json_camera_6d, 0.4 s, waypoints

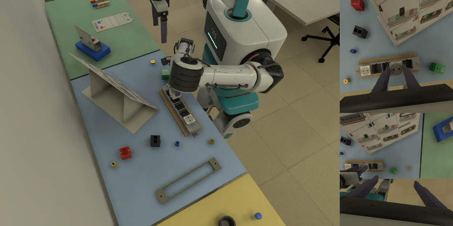R -49 -395 1002, 0 53 85, -31 -80 51, 128. L 27 -116 1046, -14 59 79, -46 -75 47, 44. Base. Camera 947, 1 -53 -85
{"right": {"position": [-0.049, -0.395, 1.002], "rotation": [-0.950, 0.262, -0.168, -0.311, -0.805, 0.506], "gripper": 0.128}, "left": {"position": [0.027, -0.116, 1.046], "rotation": [-0.876, 0.299, -0.378, -0.461, -0.750, 0.474], "gripper": 0.044}, "base": [0.000, 0.000, 0.000]}

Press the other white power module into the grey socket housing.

{"right": {"position": [-0.049, -0.394, 1.001], "rotation": [-0.949, 0.266, -0.169, -0.316, -0.797, 0.516], "gripper": 0.128}, "left": {"position": [0.029, -0.104, 1.074], "rotation": [-0.879, 0.299, -0.371, -0.455, -0.756, 0.471], "gripper": 0.034}, "base": [0.000, 0.000, 0.000]}
